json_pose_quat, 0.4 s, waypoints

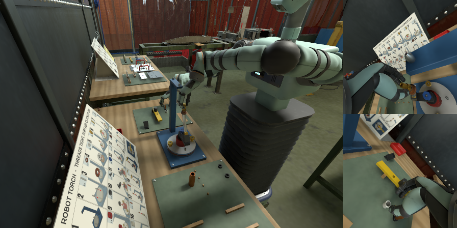R 491 -361 58, 0 0 -100, 100 2 0, 29, tips 13 18 104, 20 60 105, 6 60 105. L 520 7 272, 0 -3 -100, -86 -51 1, 18, tips 13 -24 104, 20 -54 105, 6 -55 105. Base. Camera 781 569 624, -28 -79 -55, -95 32 1
{"right": {"position": [0.491, -0.361, 0.058], "rotation": [0.001, -0.700, -0.714, 0.000], "gripper": 0.029, "thumb": [0.013, 0.018, 0.104], "index": [0.020, 0.060, 0.105], "middle": [0.006, 0.060, 0.105]}, "left": {"position": [0.520, 0.007, 0.272], "rotation": [0.012, 0.869, -0.495, 0.007], "gripper": 0.018, "thumb": [0.013, -0.024, 0.104], "index": [0.020, -0.054, 0.105], "middle": [0.006, -0.055, 0.105]}, "base": [0.000, 0.000, 0.000]}

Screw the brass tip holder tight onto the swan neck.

{"right": {"position": [0.491, -0.360, 0.058]}, "left": {"position": [0.520, 0.008, 0.274], "rotation": [0.006, 0.909, -0.417, 0.007], "gripper": 0.019}}
